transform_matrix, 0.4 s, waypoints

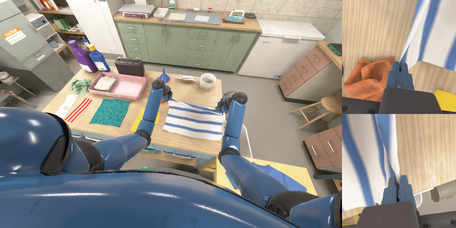R 633 -219 106, 30 21 -93, 95 0 31, 7. L 655 147 117, 39 -20 -90, -92 0 -40, 2. Base. Camera 98 15 798, 52 11 -85, 21 -98 0
right matrix: -0.068 0.951 0.301 0.633 0.978 0.004 0.208 -0.219 0.197 0.309 -0.931 0.106; gripper: 0.007
left matrix: -0.077 -0.916 0.395 0.655 -0.980 -0.003 -0.197 0.147 0.181 -0.402 -0.898 0.117; gripper: 0.002
base: 0.000 0.000 0.000

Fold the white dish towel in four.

right matrix: -0.049 0.977 0.206 0.663 0.979 0.006 0.205 -0.224 0.199 0.212 -0.957 0.070; gripper: 0.006
left matrix: -0.064 -0.935 0.348 0.686 -0.981 -0.006 -0.195 0.143 0.184 -0.353 -0.917 0.075; gripper: 0.000
